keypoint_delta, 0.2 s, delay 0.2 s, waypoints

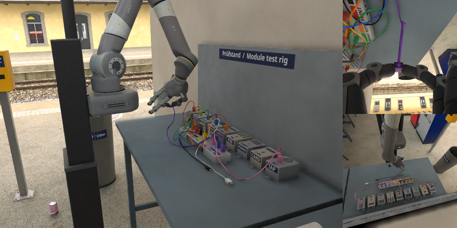R -19 352 1342, -29 82 49, -91 -8 -40, 11, tips 0 -21 157, 30 106 171, 0 13 160, -30 95 177. Base. Camera 554, -1 28 96, 100 3 0

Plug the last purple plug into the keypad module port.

R560466447515532425536534432t500520488i500501500m500468475r500500500 B501500500
